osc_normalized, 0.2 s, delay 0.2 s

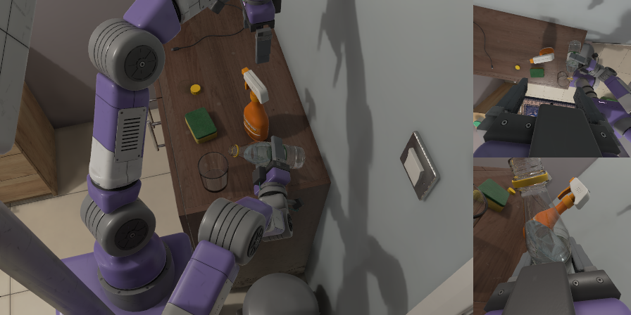R 392 384 104, 20 97 -12, 52 0 85, 62. L 378 477 414, 0 0 -100, 0 -100 0, 94. Camera 185 -251 1204, 9 50 -86, 97 -23 -2

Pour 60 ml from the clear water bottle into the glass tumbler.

[-0.029, 0.022, -0.009, 0.003, -0.069, 0.010, -0.22, 0.000, 0.000, 0.000, 0.000, 0.000, 0.000, -1.00]
